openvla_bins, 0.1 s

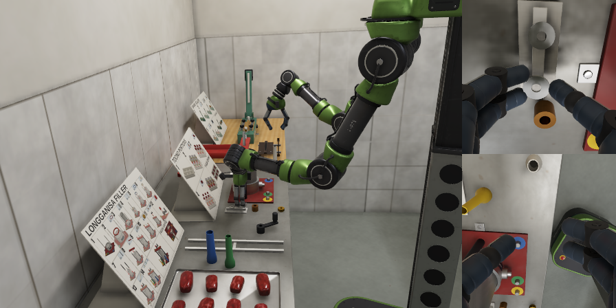R 222 -133 1827, 7 94 33, 100 -9 3, 41, tips 0 -30 145, 12 28 146, -12 28 146. L 43 193 1521, 5 93 36, 20 -36 91, 18, tips 0 17 145, 12 -17 147, -12 -18 146. Base. Camera 1567, -5 -93 -36

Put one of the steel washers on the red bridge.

128 128 128 128 128 128 82 128 128 128 128 128 128 128 128 128 136 113 122 128 128 128 31 128 128 128 128 128 128 128 128 128 128 128 128
